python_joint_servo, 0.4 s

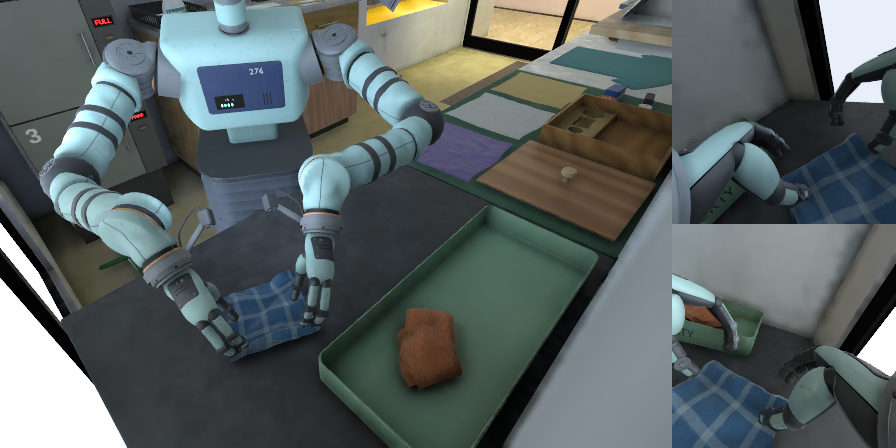R joints 76 36 -41 74 73 -60 56, 716 -50 836, 4 45 -89, 97 18 14, 46, tips 13 10 104, 18 68 105, 3 68 105. L joints 83 43 -60 88 55 -68 107, 697 49 836, 21 -41 -89, -97 -19 -14, 45, tips 13 -10 104, 18 -68 106, 3 -68 105. Torso joints 127. Base. Camera 1064 33 1310, -75 15 -65, 21 98 -1
right.servo_j([1.322, 0.635, -0.710, 1.293, 1.273, -1.051, 0.979])
right.gripper.move(0.046)
right.move_thumb(0.013, 0.010, 0.104)
right.move_index(0.018, 0.068, 0.105)
right.move_middle(0.003, 0.068, 0.105)
left.servo_j([1.441, 0.754, -1.044, 1.544, 0.960, -1.191, 1.872])
left.gripper.move(0.045)
left.move_thumb(0.013, -0.010, 0.104)
left.move_index(0.018, -0.068, 0.106)
left.move_middle(0.003, -0.068, 0.105)
torso.move(0.127)
base.move(0.000, 0.000, 0.000)

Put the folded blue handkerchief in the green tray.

right.servo_j([1.376, 0.687, -0.717, 1.346, 1.453, -1.262, 1.092])
right.move_middle(0.003, 0.069, 0.105)
left.servo_j([1.499, 0.789, -1.021, 1.589, 1.220, -1.329, 1.884])
left.gripper.move(0.046)
